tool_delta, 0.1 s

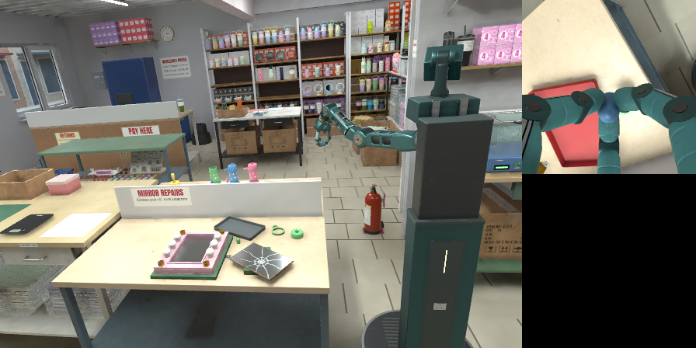R 308 536 1881, -7 98 17, 31 18 -93, 10, tips 0 -13 151, 11 6 151, -12 7 151. Base. Camera 827, -3 35 94, 100 9 0

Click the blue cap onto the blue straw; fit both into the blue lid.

R501499501500500500527t499528482i459482461m542478456 B538500500
